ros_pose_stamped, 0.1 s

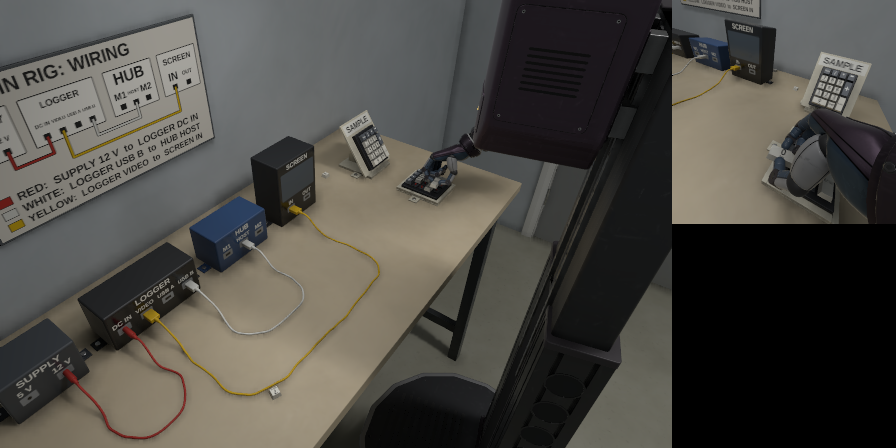R 220 -348 53, 8 51 -86, 99 -15 0, 6, tips 15 25 91, 15 49 91, 5 37 60, -9 33 54, -18 33 49. Base. Camera 74 677 730, 29 -72 -63, -92 -38 0
pose: {position: {x: 0.2201, y: -0.3480, z: 0.0533}, orientation: {x: -0.731, y: -0.627, z: -0.205, w: 0.174}}
gripper: {position: 0.0057}
thumb: {thumb_x: 0.0148, thumb_y: 0.0248, thumb_z: 0.0907}
index: {index_x: 0.0152, index_y: 0.0494, index_z: 0.0915}
middle: {middle_x: 0.0054, middle_y: 0.0367, middle_z: 0.0602}
ring: {ring_x: -0.0085, ring_y: 0.0335, ring_z: 0.0540}
little: {little_x: -0.0183, little_y: 0.0331, little_z: 0.0487}
base: {forward: 0.0000, left: 0.0000, turn_left: 0.000}

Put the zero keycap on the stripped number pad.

pose: {position: {x: 0.2201, y: -0.3637, z: 0.0399}, orientation: {x: -0.757, y: -0.596, z: -0.212, w: 0.164}}
gripper: {position: 0.0041}
thumb: {thumb_x: 0.0147, thumb_y: 0.0264, thumb_z: 0.0896}
index: {index_x: 0.0151, index_y: 0.0484, index_z: 0.0914}
middle: {middle_x: 0.0053, middle_y: 0.0370, middle_z: 0.0610}
ring: {ring_x: -0.0086, ring_y: 0.0336, ring_z: 0.0539}
little: {little_x: -0.0180, little_y: 0.0331, little_z: 0.0486}
